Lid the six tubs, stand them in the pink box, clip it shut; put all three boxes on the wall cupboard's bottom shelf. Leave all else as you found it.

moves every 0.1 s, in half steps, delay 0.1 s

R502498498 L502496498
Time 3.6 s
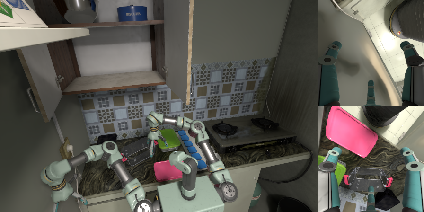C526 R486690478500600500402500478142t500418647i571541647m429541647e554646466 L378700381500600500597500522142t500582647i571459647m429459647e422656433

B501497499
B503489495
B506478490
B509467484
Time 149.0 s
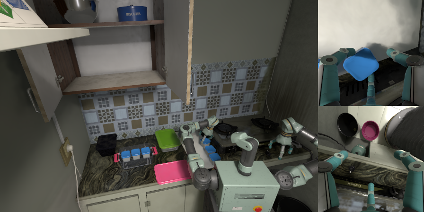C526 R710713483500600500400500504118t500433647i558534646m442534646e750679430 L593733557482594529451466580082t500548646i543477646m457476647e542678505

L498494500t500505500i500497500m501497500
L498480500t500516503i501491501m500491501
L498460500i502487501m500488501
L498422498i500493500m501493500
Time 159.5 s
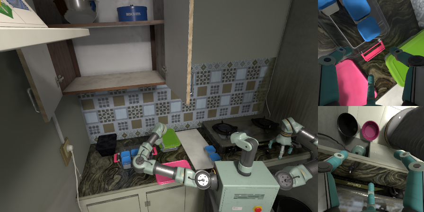C526 R710713483500600500400500504118t500433647i558534646m442534646e750679431 L486717513477592532484464592099t500557647i549471647m450471647e466685437

L651506517
L651504517502500492500
L651504517
L653504518500500492500
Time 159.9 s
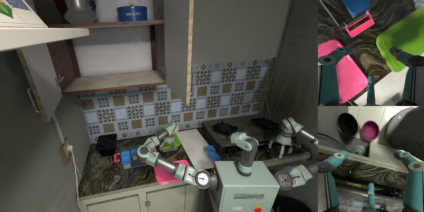C526 R710713483500600500400500504118t500433647i558534646m442534646e750679431 L512718517480592533482464592099t500557647i549471647m450471647e473675453

L653504518500502492500
L653506518500502492500
L651506517502502492500
L651506517502500492500e600472601
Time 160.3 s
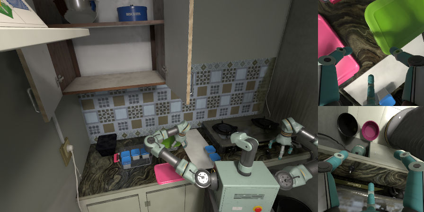C526 R710713483500600500400500504118t500433647i558534646m442534646e750679431 L532718520483593532481465592099t500557647i549471647m450471647e482670465

L651504517
L651504517499500494500
L651504517502500492500
L651504517
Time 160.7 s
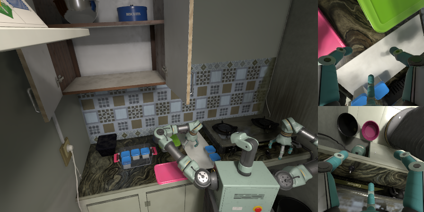C526 R710713483500600500400500504118t500433647i558534646m442534646e750680431 L555720524486593533480465592099t500557647i549471647m450471647e497666481

L651504517502502492500
L649504519
L637504517500502492500
L622504514
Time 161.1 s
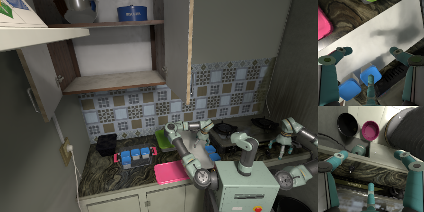C526 R710713483500600500400500504118t500433647i558534646m442534646e750680431 L579720527489594533480465591099t500557647i549471647m450471647e516665493

L594502510501500494500
L568502507
L540500504
hold
